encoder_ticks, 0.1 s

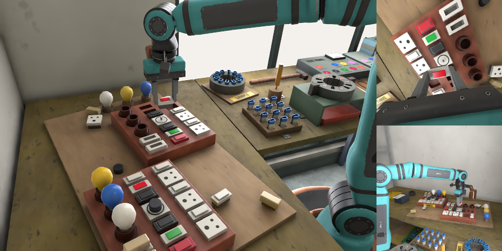R joints 29 3 100 0 77 57, 601 -300 130, 0 1 -100, 100 6 0, 47. Base. Camera 747 477 568, -23 -80 -56, -97 26 3
2380,2077,3187,2053,2929,2699,47,0,0,2048

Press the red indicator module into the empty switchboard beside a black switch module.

2410,2139,3126,2049,2926,2522,36,0,0,2048
